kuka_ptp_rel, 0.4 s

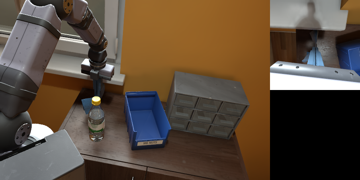R joints 55 39 99 5 37 -8, 337 -377 103, 9 -5 -99, -77 -63 -4, 2. Torso joints 852. Camera -328 -14 738, 59 -52 -62, -59 -80 10

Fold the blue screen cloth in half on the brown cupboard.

PTP_REL {A1 7.70, A2 -1.68, A3 0.38, A4 7.97, A5 3.96, A6 -17.11}
GRIP(0.4)
